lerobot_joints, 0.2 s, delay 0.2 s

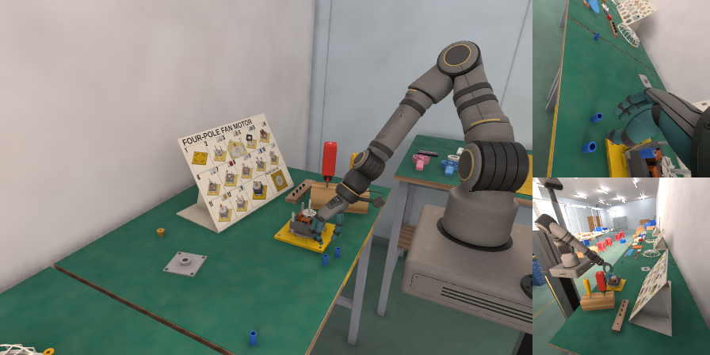R joints 67 43 59 140 37 -3 -104, 378 53 64, 0 1 -100, 70 71 0, 26, tips 12 20 104, 20 58 106, 6 59 105. Torso joints 591. Base. Camera 144 818 577, 44 -81 -40, -88 -48 1
{"j1.pos": 67.2, "j2.pos": 43.0, "j3.pos": 58.6, "j4.pos": 140.3, "j5.pos": 36.7, "j6.pos": -2.7, "j7.pos": -104.2, "grip.pos": 32, "thumb_x.pos": 12.2, "thumb_y.pos": 19.8, "thumb_z.pos": 104.3, "index_x.pos": 20.2, "index_y.pos": 58.4, "index_z.pos": 105.5, "middle_x.pos": 5.7, "middle_y.pos": 58.5, "middle_z.pos": 105.3, "t1.pos": 590.6, "forward.pos": 0.0, "left.pos": 0.0, "turn_left.pos": 0.0}

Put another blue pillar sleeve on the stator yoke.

{"j1.pos": 64.2, "j2.pos": 56.7, "j3.pos": 56.2, "j4.pos": 139.8, "j5.pos": 36.0, "j6.pos": -14.4, "j7.pos": -110.4, "grip.pos": 33, "thumb_x.pos": 12.3, "thumb_y.pos": 19.6, "thumb_z.pos": 104.3, "index_x.pos": 20.3, "index_y.pos": 59.1, "index_z.pos": 104.8, "middle_x.pos": 5.7, "middle_y.pos": 58.6, "middle_z.pos": 105.3, "t1.pos": 590.2, "forward.pos": 0.0, "left.pos": 0.0, "turn_left.pos": 0.0}
